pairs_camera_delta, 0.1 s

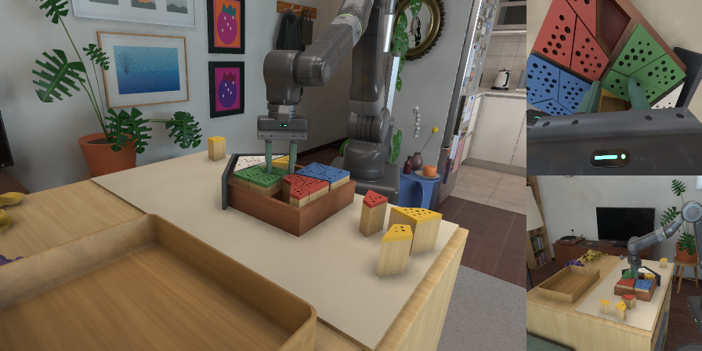R 40 -19 777, -2 94 35, -100 0 -7, 42. Base. Camera 354, 2 -94 -35

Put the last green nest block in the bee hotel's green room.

position x=+0 y=+0 z=+0 rotation rx=+0.0 ry=+0.5 rz=+0.1 grip=+10 | base forward=+0 left=+0 turn_left=+0.0
